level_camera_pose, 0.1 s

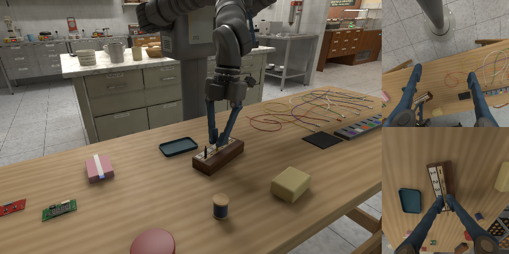R 64 302 527, -12 99 -13, 72 0 -69, 6. L 173 93 947, 0 100 0, 100 0 5, 124. Camera 1217, -1 44 90, 100 3 0
R516576382488599487572500431006 L543523487500600500600500505124

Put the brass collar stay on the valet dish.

R516575382488599487572500431000
